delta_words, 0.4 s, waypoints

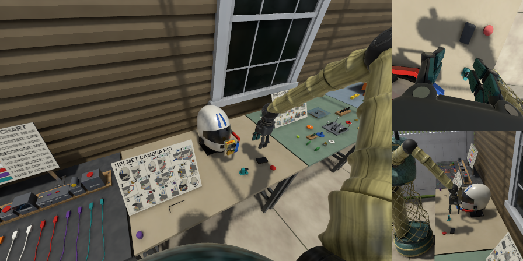R 397 678 695, 1 100 1, 26 0 -96, 62. Base. Head -15 40. Camera 1684, 0 64 77, 100 0 0

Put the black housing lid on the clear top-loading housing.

R right 65 down 109 near 7 cw 3 B500500500
